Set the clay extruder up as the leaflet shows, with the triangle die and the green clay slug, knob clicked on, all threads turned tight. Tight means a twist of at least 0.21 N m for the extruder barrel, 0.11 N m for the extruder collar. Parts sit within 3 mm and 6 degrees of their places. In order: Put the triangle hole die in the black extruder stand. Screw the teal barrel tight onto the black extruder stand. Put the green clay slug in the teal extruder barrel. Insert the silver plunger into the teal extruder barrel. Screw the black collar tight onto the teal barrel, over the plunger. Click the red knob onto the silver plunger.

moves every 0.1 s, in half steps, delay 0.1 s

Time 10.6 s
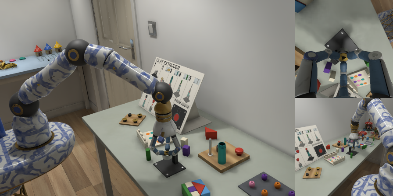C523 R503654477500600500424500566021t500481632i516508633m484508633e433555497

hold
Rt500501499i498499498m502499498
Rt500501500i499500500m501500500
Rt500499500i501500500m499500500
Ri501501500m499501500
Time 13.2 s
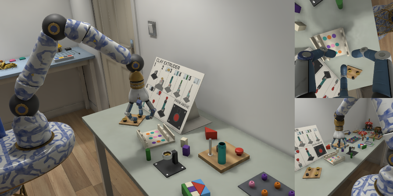C523 R478639528500600500410500544043t500470632i525515633m474515633e411534516

R451488598502486502500
R451490598502486502500
R451492598502486500500
R450492600500484500500
R448494600500484502500
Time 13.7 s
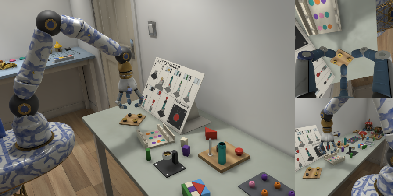C523 R464636554501600500405501532043t500470632i525515633m474515633e403530524

R451496598502486502500
R451496598502486500500e488504538
R451498598502486500500
R450500600502486500500
R451504596502486500500
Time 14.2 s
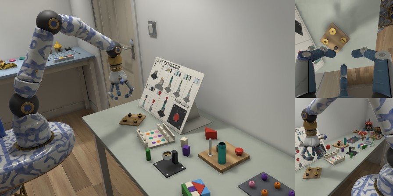C523 R451636581500600500402500518043t500470632i525515633m474515633e400531533

R453506590500488500500
R462506574500490500500
R472506555502492500500
R486504530
hold
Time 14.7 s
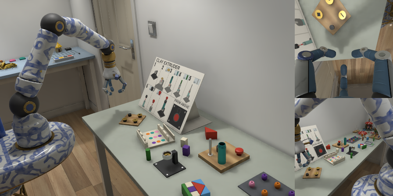C523 R441637600500600500400500509043t500470632i525515633m474515633e400535543

R500500500
hold
B500499499
B501492495
B502479487
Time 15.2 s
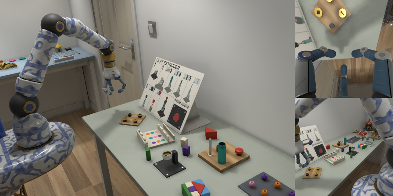C523 R441637600500600500400500509043t500470632i525515633m474515633e400535543

B503465478
B504454470
B505447466
B505446466
B504450469
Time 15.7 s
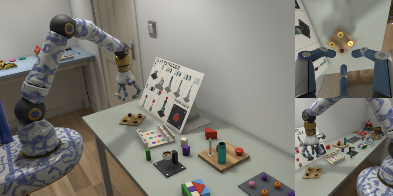C523 R464637574500600500402500519043t500470632i525515633m474515633e415535524

B503459474
B503472482
B502486491
B502491494
B505482488
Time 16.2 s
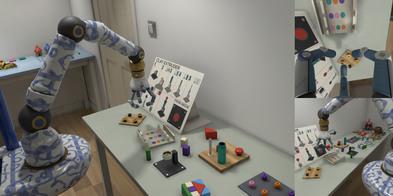C523 R479637553500600501403500526043t500470632i525515633m474515633e429535503

B509467479
B512454471
B514447466
B514446465
B513450468
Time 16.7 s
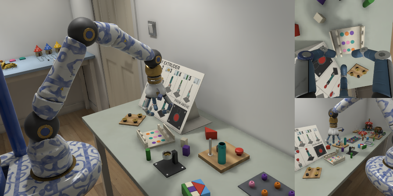C523 R500637525500600500406500535043t500470632i525515633m474515633e443535484

B511459474
B508472482
B504486491
B503491493
B508482487
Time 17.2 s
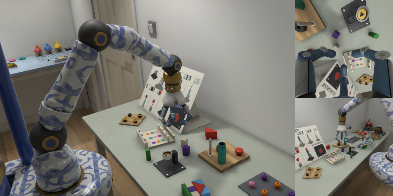C523 R514637503500600501409500542043t500470632i525515633m474515633e456535462

B515468478
B520456470
B522450465
B523448465
B521452468
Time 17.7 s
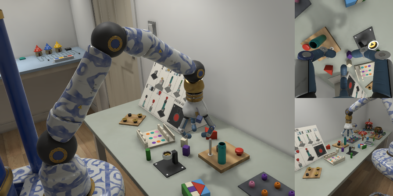C523 R533637473500600500414500550043t500470632i525515633m474515633e470535442

B517461473
B512474481
B506489491
hold
hold
